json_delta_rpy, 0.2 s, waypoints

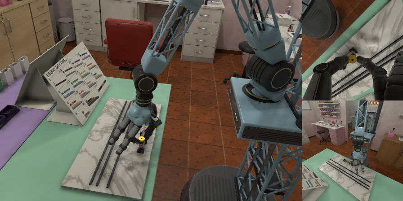R 539 210 91, 1 1 -100, 71 70 1, 21, tips 0 -24 176, 30 124 158, 0 21 179, -30 124 157. Camera 421 944 778, 10 -82 -56, -99 -15 5

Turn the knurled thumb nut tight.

{"arm": {"position": {"x": 0.2, "y": 0.0, "z": -1.2}, "rotation": {"roll": 0.1, "pitch": 0.2, "yaw": -22.3}, "grip": 0.03, "thumb": {"thumb_x": 0.0, "thumb_y": 6.9, "thumb_z": -2.5}, "index": {"index_x": 0.0, "index_y": -4.1, "index_z": 3.5}, "middle": {"middle_x": 0.0, "middle_y": -13.0, "middle_z": -5.0}, "ring": {"ring_x": 0.0, "ring_y": -4.5, "ring_z": 4.0}}}
